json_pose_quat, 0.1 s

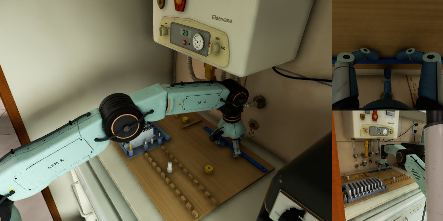R 702 -140 14, 22 0 -97, 50 86 12, 43, tips 0 -29 133, 26 15 133, -25 14 133. Base. Camera 118 -526 580, 50 69 -53, 82 -58 1
{"arm": {"position": [0.702, -0.140, 0.014], "rotation": [0.109, 0.262, 0.958, 0.031], "gripper": 0.043, "thumb": [0.000, -0.029, 0.133], "index": [0.026, 0.015, 0.133], "middle": [-0.025, 0.014, 0.133]}, "base": [0.000, 0.000, 0.000]}

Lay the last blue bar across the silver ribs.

{"arm": {"position": [0.702, -0.140, 0.008], "index": [0.026, 0.015, 0.132]}}
